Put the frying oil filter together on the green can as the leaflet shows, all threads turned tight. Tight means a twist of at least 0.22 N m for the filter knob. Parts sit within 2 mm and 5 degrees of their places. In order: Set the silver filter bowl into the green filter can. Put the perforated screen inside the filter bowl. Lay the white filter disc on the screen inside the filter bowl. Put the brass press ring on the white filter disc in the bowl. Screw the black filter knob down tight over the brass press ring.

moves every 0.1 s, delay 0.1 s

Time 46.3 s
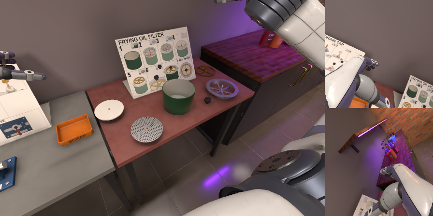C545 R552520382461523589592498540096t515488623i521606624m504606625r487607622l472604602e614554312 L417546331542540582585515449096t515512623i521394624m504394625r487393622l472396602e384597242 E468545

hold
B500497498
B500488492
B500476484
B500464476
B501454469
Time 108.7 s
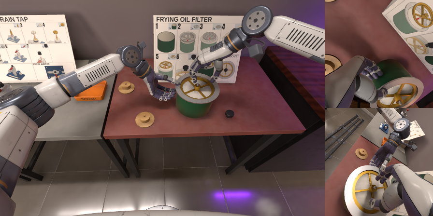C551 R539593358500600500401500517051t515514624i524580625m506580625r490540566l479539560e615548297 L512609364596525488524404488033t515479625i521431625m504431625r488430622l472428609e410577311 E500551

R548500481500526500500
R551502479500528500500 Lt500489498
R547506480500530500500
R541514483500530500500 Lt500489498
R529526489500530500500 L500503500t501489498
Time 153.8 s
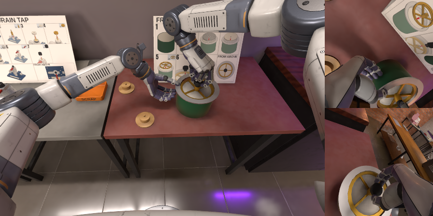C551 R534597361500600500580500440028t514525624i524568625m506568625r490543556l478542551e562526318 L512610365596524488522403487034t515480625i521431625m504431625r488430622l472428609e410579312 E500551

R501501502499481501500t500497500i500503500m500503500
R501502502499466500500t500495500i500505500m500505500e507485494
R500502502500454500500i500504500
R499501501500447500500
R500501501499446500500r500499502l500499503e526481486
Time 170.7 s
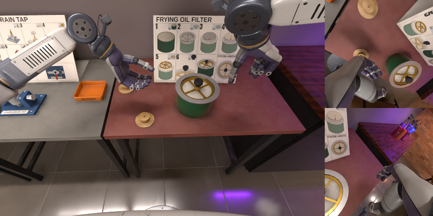C551 R558572337500600500593500537065t515507624i523586625m506587625r490540566l479539560e604503286 L487583353596526488524404488030t515476624i521431625m504431625r488430622l472428609e388566301 E500551

hold
hold
hold
hold
hold
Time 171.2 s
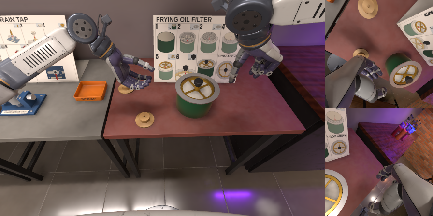C551 R558571337500600500593500537065t515507624i523586625m506587625r490540566l479539560e604503286 L487583353596526488524404488030t515476624i521431625m504431625r488430622l472428609e388566301 E500551

hold
hold
hold
hold
hold
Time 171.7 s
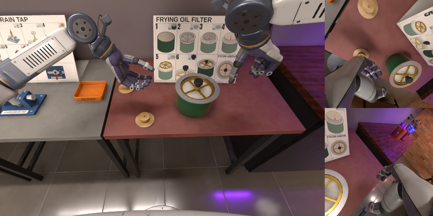C551 R558571337500600500593500537065t515507624i523586625m506587625r490540566l479539560e604503286 L487583353596526488524404488030t515476624i521431625m504431625r488430622l472428609e388566301 E500551

done
